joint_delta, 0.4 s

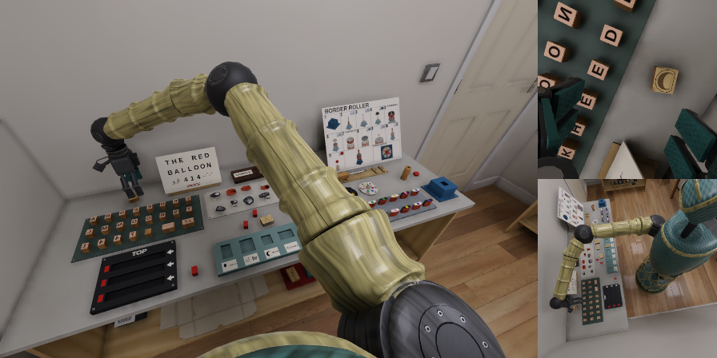R joints 107 15 48 65 124 66 -39, 942 -85 96, 0 0 -100, 97 -25 0, 92. Torso joints 628. Base. Head -40 40. Camera 115 -55 682, 59 -49 -64, -64 -77 0

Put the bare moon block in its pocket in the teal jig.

R455448529371503546387500 B500500500
